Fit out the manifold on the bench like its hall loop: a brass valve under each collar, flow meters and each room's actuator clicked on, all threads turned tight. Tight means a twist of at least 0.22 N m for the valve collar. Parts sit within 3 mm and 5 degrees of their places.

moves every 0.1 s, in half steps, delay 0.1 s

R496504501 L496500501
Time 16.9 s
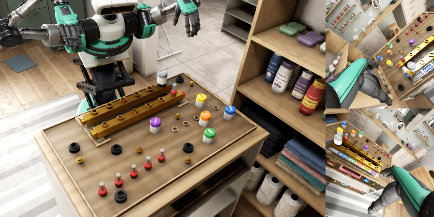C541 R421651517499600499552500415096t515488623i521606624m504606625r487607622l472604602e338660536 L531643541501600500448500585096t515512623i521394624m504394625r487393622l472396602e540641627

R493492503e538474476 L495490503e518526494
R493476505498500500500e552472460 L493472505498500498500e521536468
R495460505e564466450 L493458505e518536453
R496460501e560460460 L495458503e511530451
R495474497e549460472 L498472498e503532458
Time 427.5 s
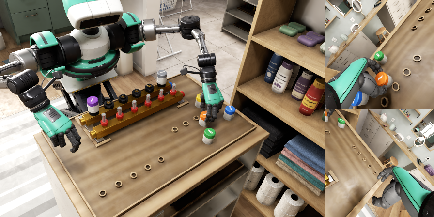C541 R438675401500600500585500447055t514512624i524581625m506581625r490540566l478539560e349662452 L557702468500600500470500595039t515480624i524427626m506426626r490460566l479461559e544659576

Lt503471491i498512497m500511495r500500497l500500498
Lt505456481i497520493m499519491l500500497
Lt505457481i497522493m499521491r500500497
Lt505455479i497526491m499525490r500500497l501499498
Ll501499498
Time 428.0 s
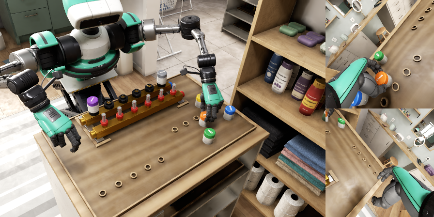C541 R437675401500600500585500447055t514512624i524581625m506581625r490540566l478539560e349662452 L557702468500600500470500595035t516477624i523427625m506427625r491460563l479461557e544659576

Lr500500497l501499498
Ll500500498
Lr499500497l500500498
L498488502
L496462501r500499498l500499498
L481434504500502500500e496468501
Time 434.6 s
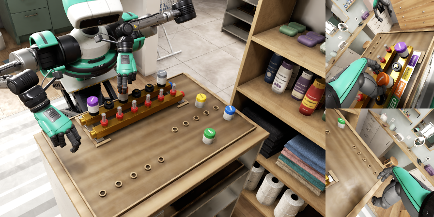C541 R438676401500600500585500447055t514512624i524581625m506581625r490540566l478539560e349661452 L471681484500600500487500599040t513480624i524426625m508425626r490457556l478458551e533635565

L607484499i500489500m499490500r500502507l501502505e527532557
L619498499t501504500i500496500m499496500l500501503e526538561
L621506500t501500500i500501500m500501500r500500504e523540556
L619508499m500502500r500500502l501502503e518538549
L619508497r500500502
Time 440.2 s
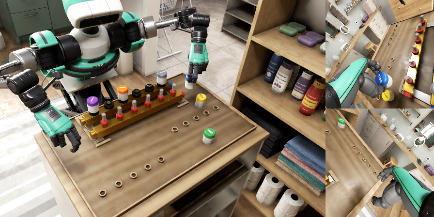C541 R438676401500600501585500448055t514512624i524581625m506581625r490540566l478539560e349661452 L538671493501600500505500600035t515478624i523428625m505428625r490458556l478458551e542655596

L385480530500512502500
L385490530502512502500
L389508529502510500500
L398528527502510500500
L422546522500510502500
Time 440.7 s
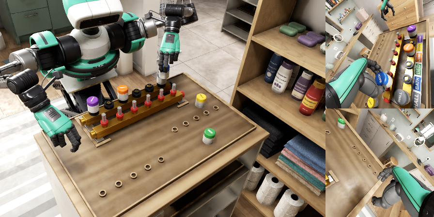C541 R438675401500600500585500447055t514512624i524581625m506581625r490540566l478539560e349662452 L510667501501600500515500599035t514478624i523428625m505428625r490458556l478458551e541653598

L450558514500508502500
L474556507500506502500
L489542502e499504506
L498526502
L500512502500502500500
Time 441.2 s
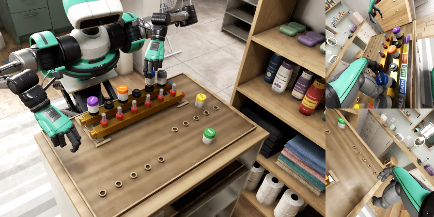C541 R438676401500600500585500448055t514512624i524581625m506581625r490540566l478539560e349662452 L498678505500600500521500598035t514478624i523428625m505428625r490458556l478458551e541656601

hold
hold
hold
hold
L498506498
L498510498
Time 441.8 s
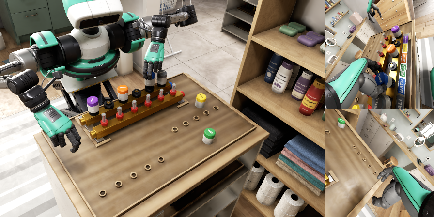C541 R438676401500600500585500447055t514512624i524581625m506581625r490540566l478539560e349662452 L498680505500600500522500598035t514478624i523428625m505428625r490458556l478458551e541656601

L498514498
L500512500
L500514500
L500514502
L500512502
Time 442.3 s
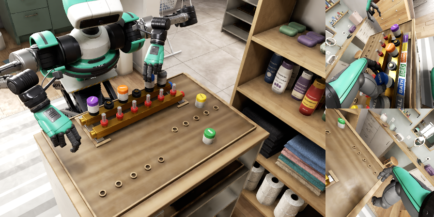C541 R438675401500600500585500447055t514512624i524581625m506581625r490540566l478539560e349662452 L498682504500600500522500598035t514478624i523428625m505428625r490458556l478458551e541656601

hold
hold
hold
Lt504455480m501524491
L500504500t505453477i498527491m501525490
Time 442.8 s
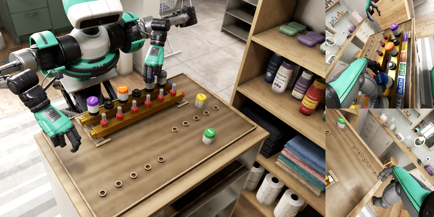C541 R438676401500600500585500447055t514512624i524581625m506581625r490540566l478539560e349662452 L498684505500600500522500598035t514478624i523428625m505428625r490458556l478458551e541657602

L500510500
L500520500t506454478
L498532500t508456481i495524492m498524491
L500538502t509459483i495522493m498523492
Lt510458483i496521493m498523491
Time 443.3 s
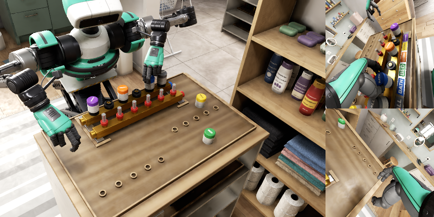C541 R437675402500600500585500448055t514512624i524581625m506581625r490540566l478539560e349662452 L498685504501600498521502598035t509478623i524430625m507428625r490458556l478458551e541658602

L502536500t511454480i497523492m498525490
Lt512452478i497525492m498526489
hold
L502532500
L502518500
L502506500
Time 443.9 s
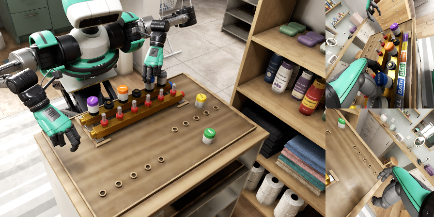C541 R437675402500600500585500447055t514512624i524581625m506581625r490540566l478539560e349662452 L497685504501600498521502598034t509479623i525431625m506428624r490458556l478458551e541658602

L502500500
L502498502
L502498502
Lt510453479i495523492m499524490
Lt510455480i496522492
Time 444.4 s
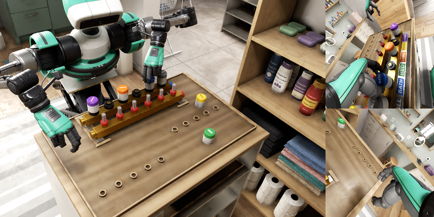C541 R437675401500600500585500447055t514512624i524581625m506581625r490540566l478539560e349662452 L498684504500600500522500598034t510479624i525431625m506428625r490458556l478458551e542658601

Lt510456482m500523491
L502498500
Lt505476494i498511497m500512496
L500500502t499500500i499500500m499500500
Lt499501500i499499500m499499500
Lt499501500i499499500m499499500
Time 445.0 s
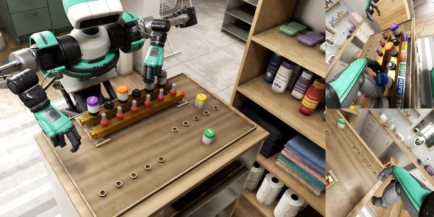C541 R438675401500600500585500448055t514512624i524581625m506581625r490540566l478539560e349662452 L498684504500600500522500598038t509480624i525429625m506426625r490458556l478458551e541658601

Lt500501500i499498500m499499500
Lt500502500i499498500m499498500
Lt502507500i499492500m499492500r500500503l500501501
Lt504508500i499489499m500491499r500501504l501503503
Lt505505501i500493500m501494500r500503504l501502505
Li500498500m501500500r500501505l500501503
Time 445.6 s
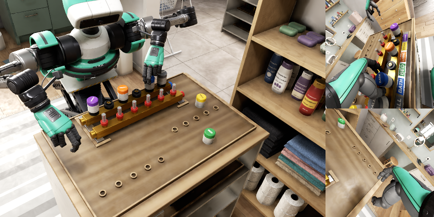C541 R438675401500600500585500448055t514512624i524581625m506581625r490540566l478539560e349662452 L498684504500600500522500598053t511487624i524420625m505418625r490458559l478460553e541657601

Li500501500l500500502
L500502500t501499500r500500504l500500502
L500488498500498500500t501502500i500498500m500498500r500500502
L503464497r500500502l501500502
L520454482500492500500e498472481
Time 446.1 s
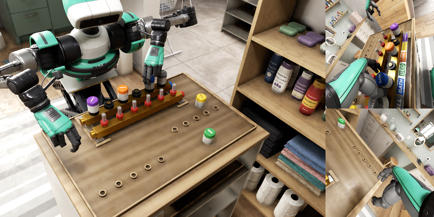C541 R438675401500600500585500447055t514512624i524581625m506581625r490540566l478539560e349662452 L498683504500600500521500598056t515489625i524418625m506418625r490460565l478461557e542657601

L547464455500484500500r500500501l500500502e501470467
L570484431500476500500e503474456
L583498420500474500500l500500501e505480448
L585508420500474500500e504484446
L585512420500474500500e504490444
